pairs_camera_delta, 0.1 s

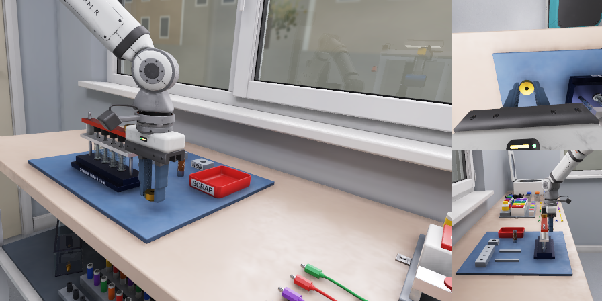R -139 79 564, -9 96 26, -81 -23 55, 29. Base. Camera 284, 10 -96 -26

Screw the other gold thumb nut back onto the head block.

position x=-15 y=-52 z=+5 rotation rx=+1.3 ry=-12.5 rz=-3.3 grip=-29 | base forward=+0 left=+0 turn_left=+0.0
